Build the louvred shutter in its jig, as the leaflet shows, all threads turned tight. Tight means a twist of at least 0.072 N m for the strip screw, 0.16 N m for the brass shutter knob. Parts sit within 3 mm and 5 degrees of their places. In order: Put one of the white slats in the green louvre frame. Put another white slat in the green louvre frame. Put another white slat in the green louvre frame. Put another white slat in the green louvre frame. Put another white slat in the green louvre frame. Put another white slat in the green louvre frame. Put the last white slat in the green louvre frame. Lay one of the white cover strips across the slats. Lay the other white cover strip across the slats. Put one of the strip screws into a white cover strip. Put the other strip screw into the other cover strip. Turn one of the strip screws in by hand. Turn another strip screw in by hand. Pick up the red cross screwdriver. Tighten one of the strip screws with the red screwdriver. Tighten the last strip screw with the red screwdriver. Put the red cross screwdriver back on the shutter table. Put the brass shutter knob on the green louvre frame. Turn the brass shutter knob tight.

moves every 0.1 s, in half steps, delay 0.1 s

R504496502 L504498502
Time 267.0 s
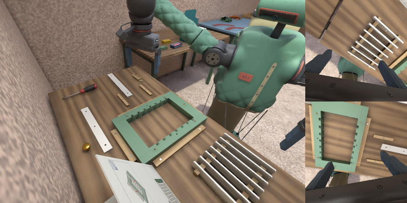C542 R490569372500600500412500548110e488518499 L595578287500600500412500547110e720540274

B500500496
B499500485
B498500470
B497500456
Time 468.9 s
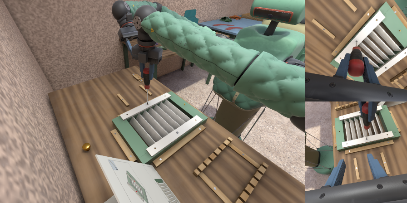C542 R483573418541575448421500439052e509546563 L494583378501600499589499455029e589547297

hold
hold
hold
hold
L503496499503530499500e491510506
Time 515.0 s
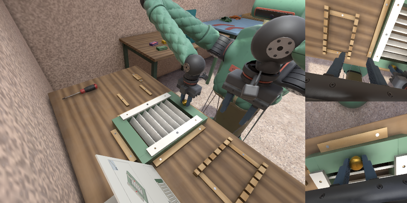C542 R544623382501600500543500410028e499518489 L560578318500600501439500579051e673534263

R502498501500620500500e526456481
R502498501500620500500
R502498501500606500510
R501498503502562501508
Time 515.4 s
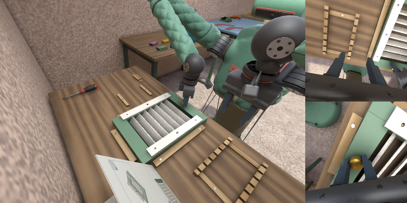C542 R544623382501600500469500405028e504510487 L560578318500600501439500579051e673534263

hold
R501498503500502500500
hold
hold
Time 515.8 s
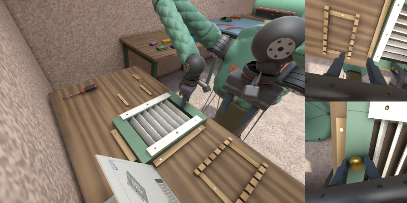C542 R544623381500600500444500417036e506507486 L560578318500600501439499579051e673534263

hold
hold
hold
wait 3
R501500503500452500500e482526498
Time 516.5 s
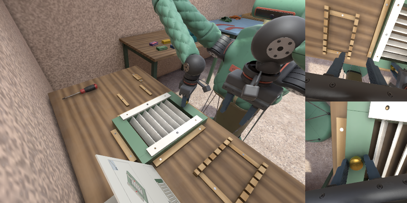C542 R544623382500600500445500417036e506507486 L560578318500600501439500579051e673534263

R502500501500406500500
R499500502498382499500
R499496502498382499500e464558508
R501496503500382500500
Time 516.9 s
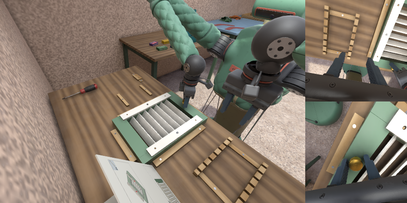C542 R544623381501600500495500400036e501514488 L560578318500600501439499579051e673534263

R503496502500384500500e473550497
R503500502500380500500
R501498503498380499500e475550503
R498498503498382499500
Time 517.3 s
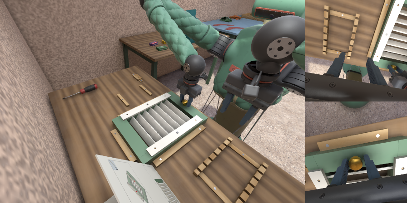C542 R544623381500600501579500439036e495526489 L560578318500600501439499579051e673534263

R501498503498384499500e480544501
R501500503500380500500
R502496501500380500500e482542498
R501498503498382499500
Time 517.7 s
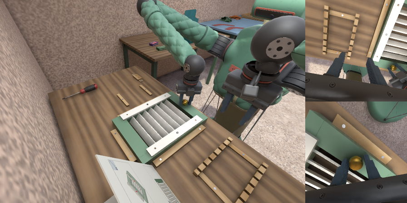C542 R544623381500600501598500520036e491533490 L560578318500600501439500579051e673534263

R501498503498382499500e484540502
R501498503498380499500
R502496501500382500500e486534496
R501498503500384500500
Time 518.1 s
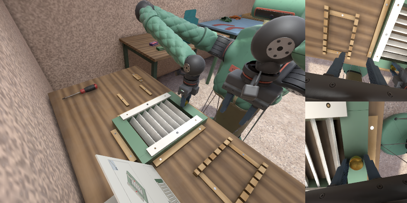C542 R544623381500600500559499581036e489539491 L560578318500600501439500579051e673534263

R501498503500384500500e488534497
R501500503500386500500
R502498501498386499500e490530501
R501498503498388499500
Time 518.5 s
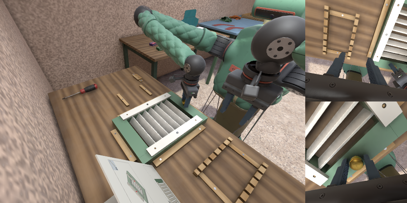C542 R544623381500600501480499598036e487545491 L560578318500600501439499579051e673534263

R501496503500384500500e491530499
R501498503500388500500
R502498501500384500500e493530493
R502498501498386499500
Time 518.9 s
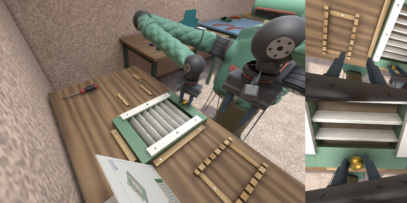C542 R544623382500600500415500553036e486551492 L560578318500600501439500579051e673534263

R501498503500408500464e494520498
R501498503500452500500
hold
hold
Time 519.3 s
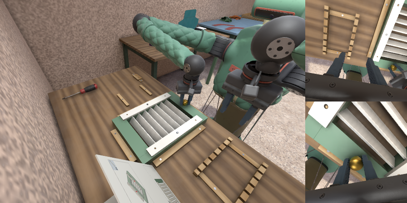C542 R544623382500600500400500492028e485554492 L560578318500600500439500579051e673534263

R502498501500520500500
R502498501500564500500
R502498501499600502500e503488495
R502498501499614502500
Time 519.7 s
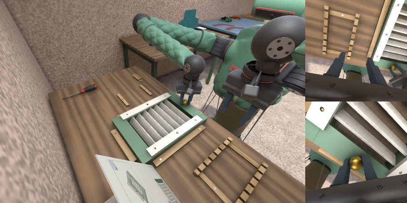C542 R544623382500600500401500510028e485553492 L560578318500600501439500579051e673534263

R502498501500614500500e506480494
R502498501500618500500
R502498501500614500500e507478493
R502498501500616500500
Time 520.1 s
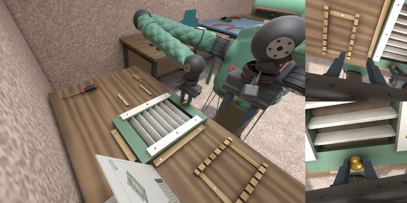C542 R544623382500600500439500579028e486548492 L560578318500600500439500579051e673534263

R502498501502614501500e507476493
R502498501502614501500
R502498501502616501500e508474491
R502498501500614500500
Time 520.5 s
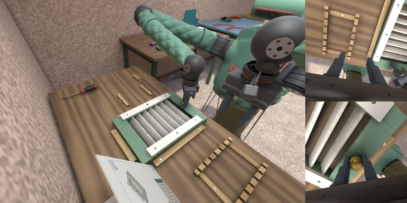C542 R544623382500600500517500599028e488543491 L560578318500600500439500579051e673534263

R502498501500618500500e510472492
R502498501500620500500
R502498501500620500500e513470492
R502498501500620500500
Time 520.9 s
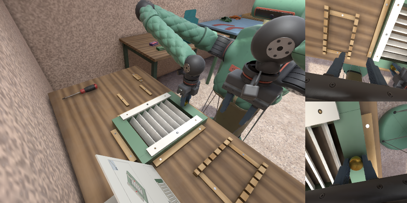C542 R544623382500600501589500546028e491534491 L560578318500600500439500579051e673534263

R502498501500622500500e514468490
R502498501500622500500
R502498501500620500500e517464489
R502498501500620500500
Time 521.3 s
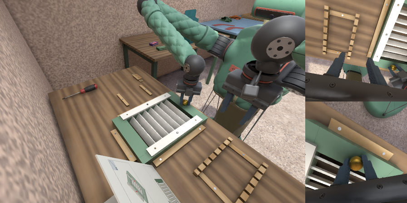C542 R544623382500600500596500473028e493529490 L560577318500600500439500579051e673534263

R502498501500620500500
R502498501500620500500e521460485
R502498501500618500500
R502498501500620500500
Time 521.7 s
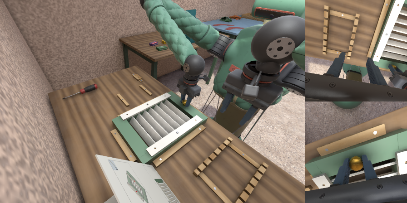C542 R544623382501600500533500406028e499517488 L560578318500600501439500579051e673534263

R502498501500622500500e526458481
R502498501500620500510
R502498501500584500508
R501496503500538500500
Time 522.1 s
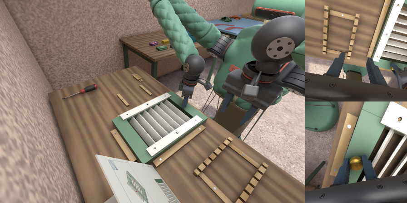C542 R544623382500600499459500409029e504510486 L560578318500600501439500579051e673534263

R498496503
R500498504500498500500
R501498503500464500500
R501498503500420500500e474540500
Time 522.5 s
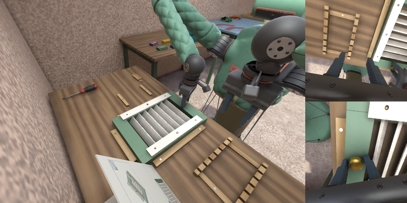C542 R544623381500600500445500417036e505508486 L560578318500600501439500579051e673534263

R501498503500390500500
R501498503500382500500
R501498503500380500500e467556503
R501498503500382500500
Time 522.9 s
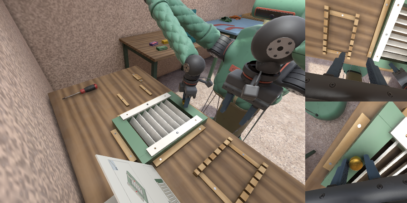C542 R544623382501600500520500402036e498519489 L560578318500600501439500579051e673534263

R503498502500382500500e474550500
R502498501498382499500
R501498503498384499500e477546502
R501498503498382499500
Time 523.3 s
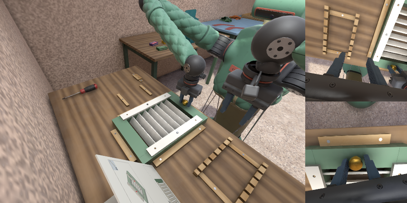C542 R544623381501600500587500450036e494528490 L560578318500600501439499579051e673534263

R501498503500380500500e481542497
R501498503500380500500
R501498503500382500500e484540499
R501498503498380499500
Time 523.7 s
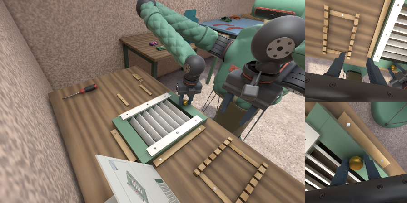C542 R544623382500600501595499533036e491535491 L560578318500600501439500579051e673534263

R502498501498380499500e487538499
R501498503500382500500
R501498503500386500500e488534497
R501498503500386500500
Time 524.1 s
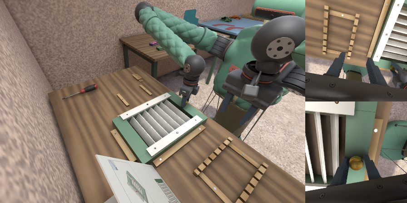C542 R544623382500600501538499592036e488542491 L560578318500600501439500579051e673534263

R501498503500386500500e488532500
R502498501498386499500
R502496501498384499500e491532499
R501498503500388500500
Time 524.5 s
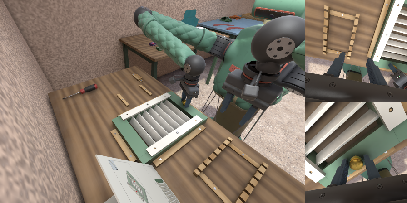C542 R544623381500600500468500595036e487546491 L560578318500600501439499579051e673534263

R501498503500388500500e492528497
R501498503500400500464
R499496502500440500500
R501498503500478500500
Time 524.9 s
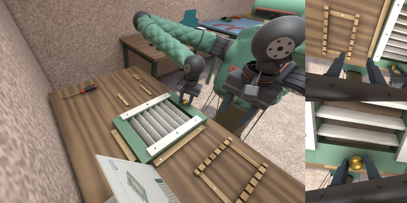C542 R544623381500600500408500540036e485552492 L560578318500600501439499579051e673534263

hold
hold
hold
hold
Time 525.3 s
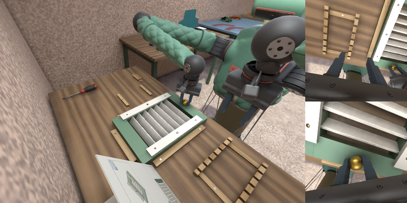C542 R544623382500600500407500536028e485552492 L560578318500600501439500579051e673534263

hold
R502498501500546500500
R502498501500592500500e503484495
R502498501499612502500
R502498501499612502500e506478494
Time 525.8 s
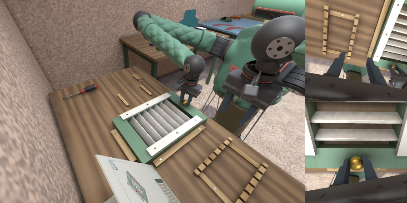C542 R544623382500600500429500570028e486550492 L560577318500600500439500579051e673534263

R501498503500614500500
R502498501500614500500e507480493
R502498501500614500500
R502498501500612500500e508478491
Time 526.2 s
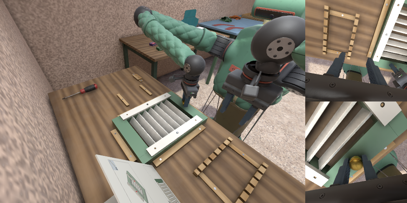C542 R544623382500600500512500599028e488543491 L560578318500600501439500579051e673534263

R502498501500616500500
R502498501500616500500e510472492
R502498501500618500500
R502498501500618500500e512472489
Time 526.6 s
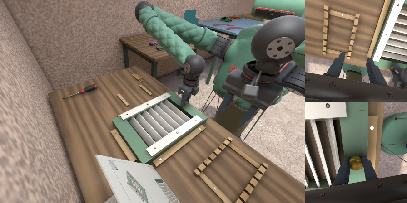C542 R544623382500600500575500566028e489539491 L560578318500600500439500579051e673534263

R502498501500620500500
R502498501500620500500e513468492
R502498501500620500500
R502498501500618500500e514468490
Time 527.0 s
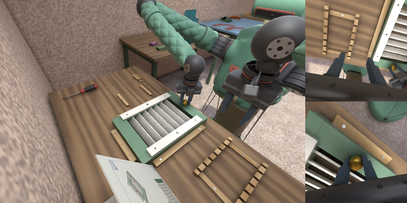C542 R544623382500600501597500477028e493530490 L560578318500600500439500579051e673534263

R502498501500620500500
R502498501500618500500e518464488
R502498501500618500500
R502498501500618500500e521462485
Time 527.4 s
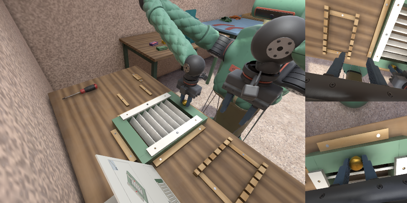C542 R544623382500600500555500416028e496523489 L560578318500600500439500579051e673534263

R502498501500618500500
R502498501500618500500e525458483
R502498501500618500500
R502498501500594500510
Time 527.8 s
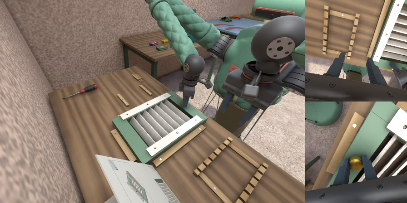C542 R544623382501600500463500407028e503511487 L560578318500600501439500579051e673534263

R502498501500548500507
hold
hold
R500496504500474500500
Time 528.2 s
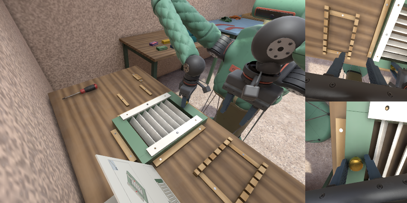C542 R544624381501600500444500417038e505509486 L560578318500600501439499579051e673534263

R501496503500428500500e477536502
R501498503500394500500
R501500503500380500500e466556502
R501498503498382499500
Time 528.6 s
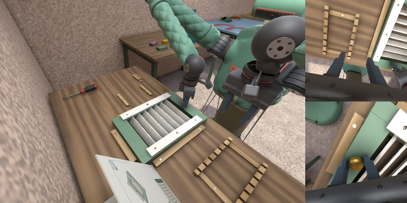C542 R544623381501600501496501400035e501514487 L560578318500600501439500579051e673534263

R501498503498384499500e471552505
R501498503500384500500
R501498503500380500500e477548499
R501498503498382499500
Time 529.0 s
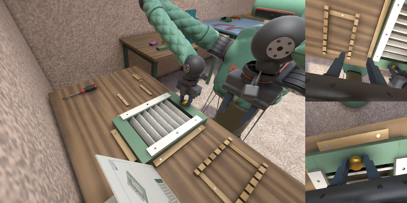C542 R544623381501600501579500439035e495526489 L560578318500600501439499579051e673534263

R501498503498382499500e478546500
R501498503498380499500
R502498501499380502500e482540498
R501500503500384500500
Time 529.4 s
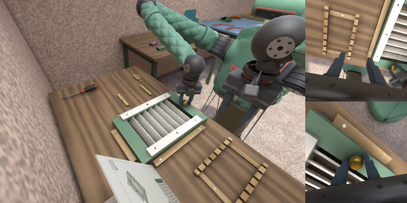C542 R544624381500600501598500519035e491534490 L560578318500600500439500579051e673534263

R501496503500382500500e486536500
R501496503498380499500
R501498503498382499500e487538499
R502500501500386500500
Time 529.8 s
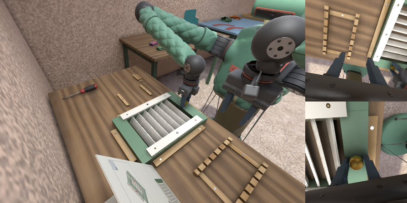C542 R544623382500600500551500586035e489541491 L560578318500600501439500579051e673534263

R502498501500386500500e489532495
R501498503500386500500
R501496503500388500500e490530501
R501498503500388500500
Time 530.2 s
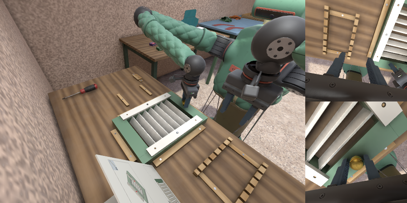C542 R544623381500600500473500596035e487546491 L560578318500600501439499579051e673534263

R501498503500384500500e490530501
R501498503500388500500
R502498501500396500465e491526499
R502498501500430500500
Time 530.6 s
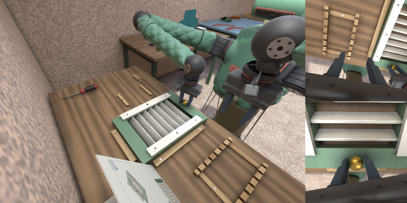C542 R544623381500600500412500547035e485551491 L560578318500600501439500579051e673534263

R501498503500472500500
hold
R502498501500508500500
R502498501500546500500
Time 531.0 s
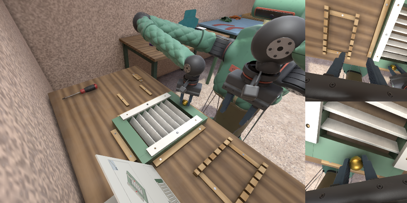C542 R544623381500600500407500536028e485552492 L560578318500600501439499579051e673534263

R502498501500588500500e502488497
R501498503500608500500
R502498501500612500500e506480494
R502498501500616500500
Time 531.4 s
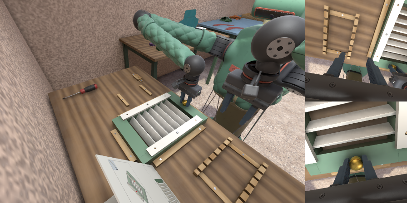C542 R544624382500600500454500589028e486548491 L560578318500600501439500579051e673534263

R502498501500612500500e506478494
R502498501500612500500
R502498501500612500500e509476494
R502498501500616500500
